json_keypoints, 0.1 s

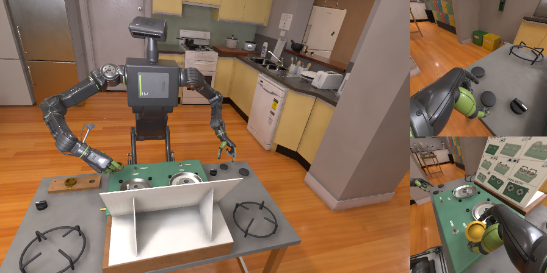R 455 -191 133, -40 51 -76, 78 63 1, 37, tips 16 10 125, 15 78 125, 6 45 63, -10 43 56, -22 42 51. L 350 390 49, 56 -31 -77, -49 -87 -1, 44, tips 15 -6 124, 15 -87 126, 6 -44 74, -10 -40 66, -22 -39 60. Camera 1334 -94 799, -82 28 -50, 26 96 11
{"right": {"points": [502.6, -252.2, 224.4, 432.7, -209.3, 132.3, 476.8, -173.5, 133.0], "thumb": [16.0, 9.7, 124.5], "index": [14.5, 78.1, 125.4], "middle": [6.3, 44.8, 63.0], "ring": [-10.1, 43.1, 55.9], "little": [-22.0, 41.5, 50.6]}, "left": {"points": [283.2, 427.0, 141.1, 334.6, 362.0, 48.5, 366.1, 417.9, 49.0], "thumb": [15.1, -6.1, 124.3], "index": [15.3, -86.8, 125.6], "middle": [6.0, -43.7, 74.3], "ring": [-10.1, -40.0, 66.3], "little": [-21.6, -39.3, 59.7]}}

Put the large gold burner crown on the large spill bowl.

{"right": {"points": [505.5, -217.5, 232.7, 450.1, -160.2, 140.7, 485.8, -139.5, 141.3], "thumb": [16.5, 24.2, 123.4], "index": [16.1, 63.4, 123.4], "middle": [6.3, 44.9, 62.9], "ring": [-10.2, 43.3, 55.8], "little": [-21.6, 41.6, 50.5]}, "left": {"points": [283.0, 427.0, 141.1, 334.5, 362.0, 48.6, 366.0, 417.8, 49.1], "thumb": [15.1, -6.6, 124.3], "index": [15.3, -87.0, 125.6], "middle": [6.0, -43.7, 74.4], "ring": [-10.0, -40.0, 66.5], "little": [-21.4, -39.3, 59.8]}}
